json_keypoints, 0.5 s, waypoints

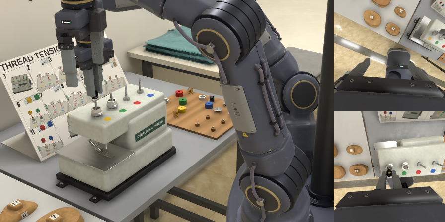R 534 -42 263, 0 0 -100, -35 -94 0, 16. L 424 223 430, 0 0 -100, 0 -100 0, 110. Base. Camera -12 1118 808, 27 -86 -43, -96 -28 -3
{"right": {"points": [534.1, -41.5, 382.6, 540.4, -25.0, 262.6, 528.1, -58.4, 262.7]}, "left": {"points": [424.5, 222.8, 549.8, 424.3, 157.7, 429.8, 424.3, 287.7, 429.7]}, "base": [0.0, 0.0, 0.000]}

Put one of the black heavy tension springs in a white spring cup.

{"right": {"points": [533.1, -41.4, 375.0, 538.2, -28.1, 255.0, 528.3, -54.9, 255.0]}, "left": {"points": [424.4, 222.8, 549.7, 424.3, 157.8, 429.8, 424.3, 287.8, 429.7]}}
